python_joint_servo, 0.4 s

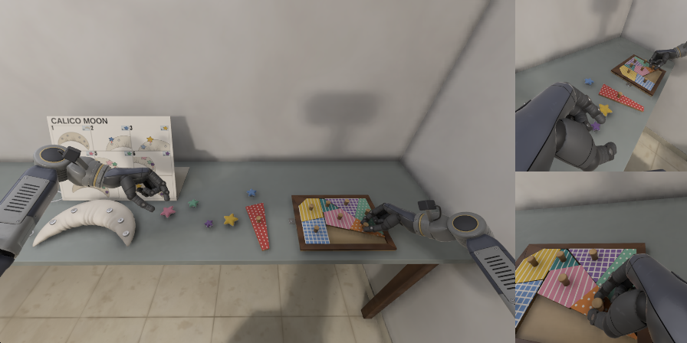R joints 84 57 -85 77 101 -55 0, 507 -344 790, 2 70 -72, 99 -12 -9, 4, tips 15 32 124, 16 58 126, 6 44 72, -10 40 64, -22 39 58. L joints 62 69 -68 64 121 -92 -17, 481 262 931, -47 -62 -63, -80 60 0, 17, tips 15 -24 124, 15 -69 125, 6 -44 74, -10 -40 66, -22 -39 59. Torso joints 490. Base. Head 0 41. Camera 117 0 1359, 75 0 -66, 0 -100 0
right.servo_j([1.465, 0.997, -1.488, 1.337, 1.757, -0.958, 0.007])
right.gripper.move(0.004)
right.move_thumb(0.015, 0.032, 0.124)
right.move_index(0.016, 0.058, 0.126)
right.move_middle(0.006, 0.044, 0.072)
right.move_ring(-0.010, 0.040, 0.064)
right.move_little(-0.022, 0.039, 0.058)
left.servo_j([1.075, 1.201, -1.185, 1.121, 2.104, -1.604, -0.292])
left.gripper.move(0.017)
left.move_thumb(0.015, -0.024, 0.124)
left.move_index(0.015, -0.069, 0.125)
left.move_middle(0.006, -0.044, 0.074)
left.move_ring(-0.010, -0.040, 0.066)
left.move_little(-0.022, -0.039, 0.059)
torso.move(0.490)
base.move(0.000, 0.000, 0.000)
head.move(0.000, 0.721)

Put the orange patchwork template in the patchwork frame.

right.servo_j([1.466, 0.999, -1.488, 1.341, 1.757, -0.959, 0.012])
right.gripper.move(0.006)
right.move_thumb(0.015, 0.030, 0.125)
right.move_index(0.016, 0.059, 0.126)
left.servo_j([1.035, 1.158, -1.198, 1.163, 2.047, -1.507, -0.274])
left.move_little(-0.021, -0.039, 0.059)
head.move(-0.002, 0.720)
